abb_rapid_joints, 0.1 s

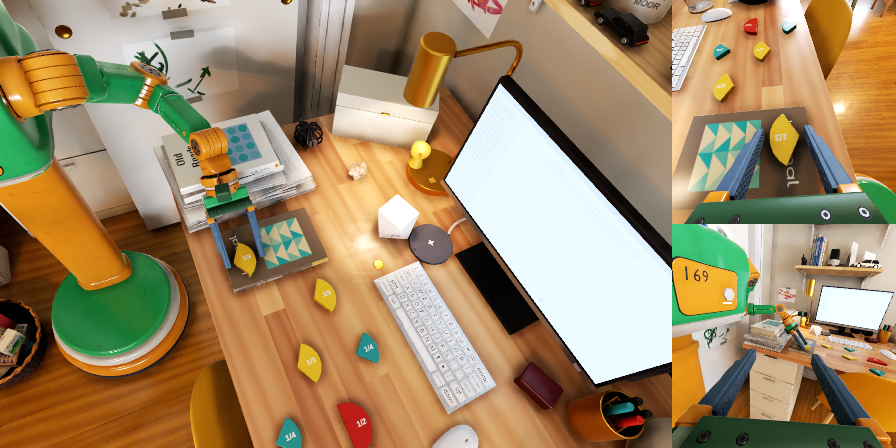R joints 36 38 -27 81 131 -96 100, 314 -58 200, -33 94 -11, 94 33 1, 80. L joints -45 27 46 122 -119 56 -21, 293 375 34, 68 1 -73, 0 -100 -2, 58. Torso joints 727. Camera 676 301 812, -42 31 -85, 41 90 12
T_ROB_R: MoveAbsJ [35.6,38.0,-26.6,81.0,131.0,-95.6,99.7], vmax, fine, tool0;
T_ROB_R: g_MoveTo 80.0;
T_ROB_L: MoveAbsJ [-45.1,27.4,46.0,122.5,-119.0,55.8,-20.9], vmax, fine, tool0;
T_ROB_L: g_MoveTo 57.9;
Set_torso [727.1];

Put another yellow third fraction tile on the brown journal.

T_ROB_R: MoveAbsJ [35.5,38.0,-26.6,81.0,131.0,-95.6,99.7], vmax, fine, tool0;
T_ROB_L: MoveAbsJ [-45.0,27.8,46.4,122.7,-118.9,56.3,-20.4], vmax, fine, tool0;
